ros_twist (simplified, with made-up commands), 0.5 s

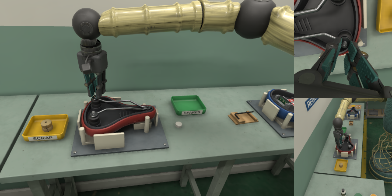R 713 355 126, 4 -3 -100, 57 82 0, 18. Camera 87 383 511, 78 -27 -56, -30 -95 5

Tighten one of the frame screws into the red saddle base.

twist: {linear: {x: 0.003, y: 0.027, z: 0.001}, angular: {x: 0.02, y: -0.01, z: 1.92}}
gripper: {position: 0.018}
